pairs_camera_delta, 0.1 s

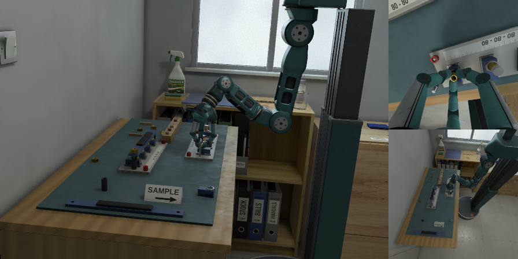R 27 54 1633, -13 97 21, 80 -3 60, 11, tips 0 -13 153, 13 7 153, -13 7 152. Base. Camera 1409, 5 -96 -27

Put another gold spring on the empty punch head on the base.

position x=+0 y=+1 z=+1 rotation rx=+0.1 ry=+0.0 rz=+0.0 grip=-11 thumb thumb_x=+0 thumb_y=+2 thumb_z=-1 index index_x=-3 index_y=-2 index_z=-1 middle middle_x=+2 middle_y=+0 middle_z=+0 | base forward=+0 left=+0 turn_left=+0.0
